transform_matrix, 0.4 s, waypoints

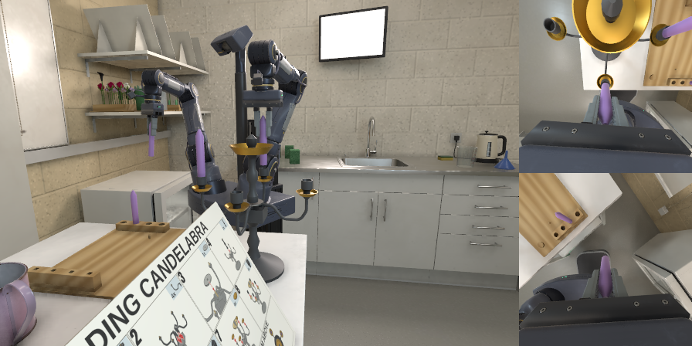R 303 -197 1243, 12 0 -99, 0 -100 0, 20. L 243 393 1265, 0 0 -100, 50 -87 0, 20. Base. Camera 904 1024 1330, -70 -69 -20, -70 72 -1
right matrix: 0.993 0.002 0.115 0.303 0.002 -1.000 0.002 -0.197 0.115 -0.002 -0.993 1.243; gripper: 0.020
left matrix: 0.867 0.498 0.004 0.243 0.498 -0.867 0.003 0.393 0.005 0.000 -1.000 1.265; gripper: 0.020
base: 0.000 0.000 0.000

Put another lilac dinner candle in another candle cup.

right matrix: 0.993 0.002 0.116 0.303 0.002 -1.000 0.002 -0.197 0.116 -0.002 -0.993 1.243; gripper: 0.000
left matrix: 0.867 0.498 0.002 0.243 0.498 -0.867 0.001 0.393 0.003 0.000 -1.000 1.255; gripper: 0.000
